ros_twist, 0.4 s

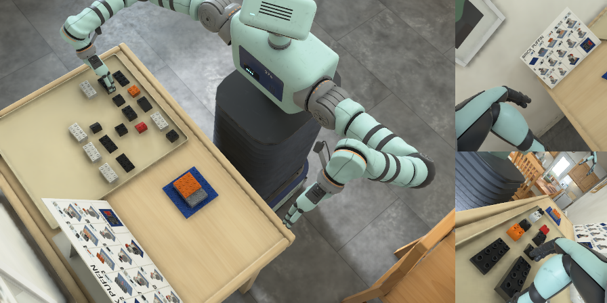R 430 -407 894, 0 0 -100, 6 100 0, 75, tips 13 -4 105, 18 83 106, 4 84 105. L 399 394 1184, 0 0 -100, -100 0 0, 81, tips 13 10 103, 18 -89 104, 3 -90 105. Base. Camera 876 514 2324, -36 -28 -89, -72 69 7

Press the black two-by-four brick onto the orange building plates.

right_twist: {linear: {x: 0.001, y: 0.000, z: -0.044}, angular: {x: 0.00, y: 0.00, z: 0.00}}
right_gripper: {position: 0.061}
right_thumb: {thumb_x: 0.001, thumb_y: 0.012, thumb_z: -0.001}
right_index: {index_x: 0.000, index_y: -0.012, index_z: 0.001}
right_middle: {middle_x: 0.000, middle_y: -0.014, middle_z: 0.000}
left_twist: {linear: {x: 0.000, y: 0.000, z: 0.000}, angular: {x: 0.00, y: 0.00, z: 0.00}}
left_gripper: {position: 0.081}
left_thumb: {thumb_x: 0.000, thumb_y: 0.000, thumb_z: 0.000}
left_index: {index_x: 0.000, index_y: 0.000, index_z: 0.000}
left_middle: {middle_x: 0.000, middle_y: 0.000, middle_z: 0.000}
cmd_vel: {linear: {x: 0.000, y: 0.000}, angular: {z: 0.000}}
